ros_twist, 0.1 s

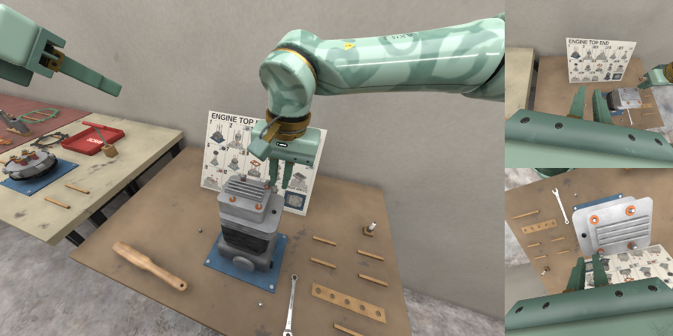R 459 -57 288, 1 0 -100, 34 94 0, 14. L 496 232 466, 58 -41 -71, -57 -82 0, 15. Base. Head 0 41. Camera 183 -2 567, 75 0 -66, 0 -100 0

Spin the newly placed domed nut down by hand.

right_twist: {linear: {x: 0.040, y: -0.010, z: -0.001}, angular: {x: 0.00, y: 0.00, z: 0.00}}
right_gripper: {position: 0.015}
left_twist: {linear: {x: -0.003, y: 0.002, z: 0.001}, angular: {x: 0.00, y: 0.00, z: 0.00}}
left_gripper: {position: 0.015}
cmd_vel: {linear: {x: -0.001, y: 0.001}, angular: {z: 0.01}}
head: {pan: 0.00, tilt: 0.00}
